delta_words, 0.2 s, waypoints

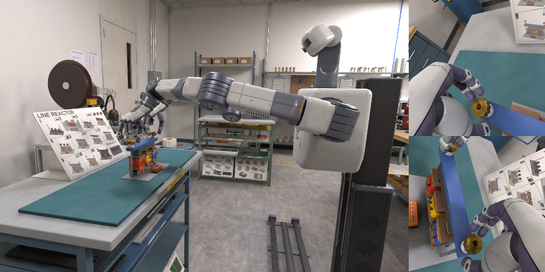R -231 194 1172, 0 100 1, -77 1 -64, 38, tips 15 20 124, 24 73 125, 6 74 125, -10 41 66, -21 39 60. L -278 195 965, 0 100 0, 82 0 58, 38, tips 15 -20 124, 24 -74 125, 6 -73 125, -10 -40 66, -22 -39 59. Base. Camera 1223, 0 18 98, 100 -2 0

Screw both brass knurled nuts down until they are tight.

R right 0 close 14t500509500i500491500m500492500r500500500l500500499 L right 0 tipaway 0 close 16t500490500i500509500m500509500r500500499l500500500 B500500500
